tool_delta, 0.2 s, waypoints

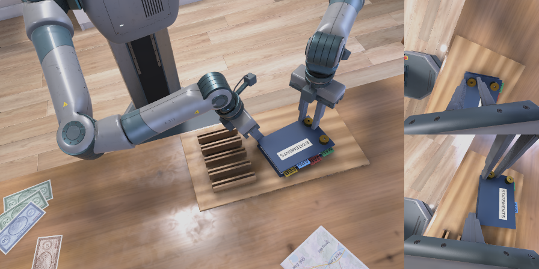R 75 841 584, 43 90 8, 44 -12 -89, 0. L 217 812 611, 0 100 0, 72 0 -69, 32. Base. Camera 868, -9 81 58, 99 11 0

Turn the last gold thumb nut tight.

R500500500500500500500 L500500500500500545487 B500500500
